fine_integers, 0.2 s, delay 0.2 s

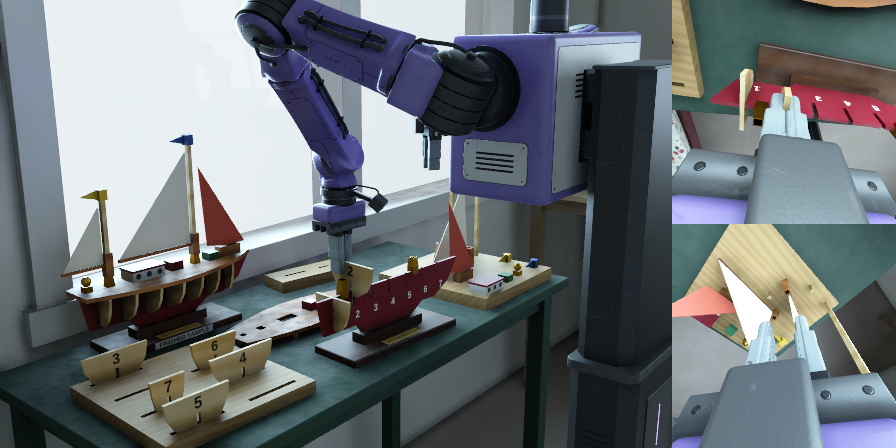R 524 -368 281, 0 0 -100, 81 -58 0, 24. L 387 131 169, 0 0 -100, -9 -100 0, 5. Base. Camera -538 1189 598, 64 -73 -24, -75 -66 -2
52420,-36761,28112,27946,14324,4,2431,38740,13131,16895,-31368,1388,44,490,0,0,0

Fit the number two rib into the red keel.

52426,-36749,28110,27957,14322,15,2431,38688,13148,14429,-31375,1375,36,0,-1,0,-1
